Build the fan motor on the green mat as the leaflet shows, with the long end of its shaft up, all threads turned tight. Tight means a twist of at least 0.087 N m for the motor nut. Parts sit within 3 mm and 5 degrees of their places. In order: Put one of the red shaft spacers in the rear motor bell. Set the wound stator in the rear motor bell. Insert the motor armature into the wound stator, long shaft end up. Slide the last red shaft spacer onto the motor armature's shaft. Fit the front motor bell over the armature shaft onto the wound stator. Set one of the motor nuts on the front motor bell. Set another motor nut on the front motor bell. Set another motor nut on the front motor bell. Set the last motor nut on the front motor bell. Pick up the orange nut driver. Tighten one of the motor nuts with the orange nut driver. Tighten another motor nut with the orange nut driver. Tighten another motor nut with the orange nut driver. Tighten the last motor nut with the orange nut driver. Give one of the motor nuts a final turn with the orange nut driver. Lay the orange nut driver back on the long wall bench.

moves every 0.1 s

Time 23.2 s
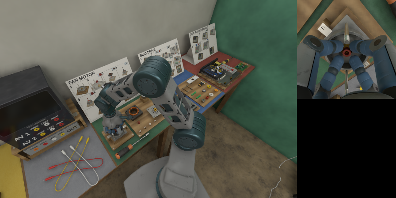C548 R452675348500600500422500438023t500478658i521500658m500521658r479500658e502563328

hold
hold
hold
R500489500t500489500i511500500m500512500r489500500
R501476501t500479500i523500500m500523500r477500500
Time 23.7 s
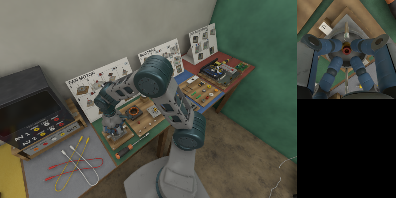C548 R452672348500600500422500438034t500473658i526500658m500526658r474500658e503562328

R503464504500499500500t500469500i534500500m500534500r467500500
R505460509t500473499i529500499m500529499r471500499
R511469519t500482499i519500499r481500499
R518482530500499500500
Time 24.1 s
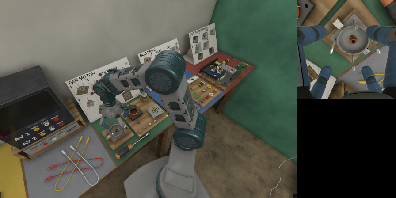C548 R455658354500600500423500437096t500442657i557500657m500558658r443500658e511557327

R524493538
R526498542500499499500
R526503542500499499500
R525507541
